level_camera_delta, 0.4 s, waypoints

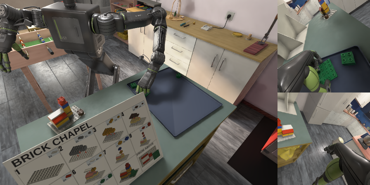R -594 399 629, 0 100 0, -22 0 -98, 96, tips 15 -12 123, 21 106 124, 4 106 125, -13 107 122, -28 104 102. L 33 615 654, 1 100 0, 63 -1 78, 37, tips 15 -11 113, 15 -83 114, 6 -43 74, -10 -40 66, -21 -39 60. Base. Camera 626, 1 69 73, 100 -1 0

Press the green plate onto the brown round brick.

R500500499500500500500 L500502500501499500483t500488497i501511497m500500497r500500497l501500497 B500500500
